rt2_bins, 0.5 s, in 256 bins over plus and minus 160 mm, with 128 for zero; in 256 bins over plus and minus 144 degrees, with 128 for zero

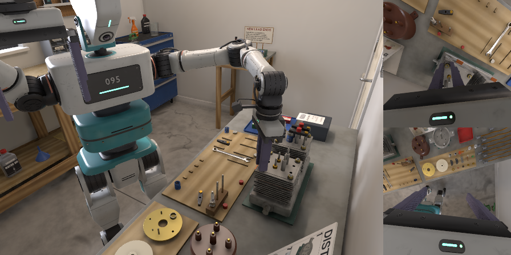R 420 -200 461, 0 0 -100, 0 -100 0, 128. L 555 288 164, 0 0 -100, -86 50 0, 21. Base. Camera 953 -205 652, -73 46 -50, 55 83 -5

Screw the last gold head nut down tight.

0 128 128 128 128 128 128 0 128 128 128 128 128 161 255 128 128 128
